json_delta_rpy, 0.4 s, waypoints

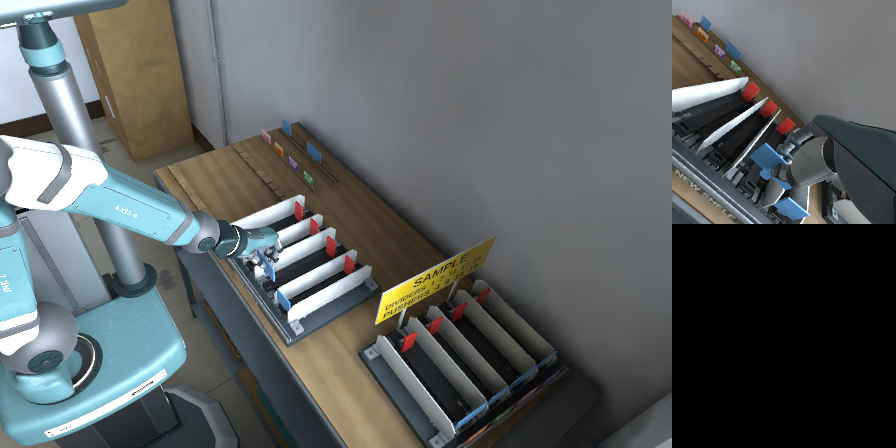R 37 429 143, 1 12 -99, -3 99 12, 0, tips 15 41 124, 23 54 125, 7 53 124. Base. Camera 630 135 948, -54 44 -72, 58 81 7

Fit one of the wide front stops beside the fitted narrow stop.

{"arm": {"position": {"x": 1.7, "y": -1.3, "z": -31.3}, "rotation": {"roll": 1.5, "pitch": -0.6, "yaw": 0.7}, "thumb": {"thumb_x": 1.3, "thumb_y": 15.0, "thumb_z": -6.0}, "index": {"index_x": -1.0, "index_y": -7.1, "index_z": -2.7}, "middle": {"middle_x": -0.9, "middle_y": -7.9, "middle_z": -4.3}}}
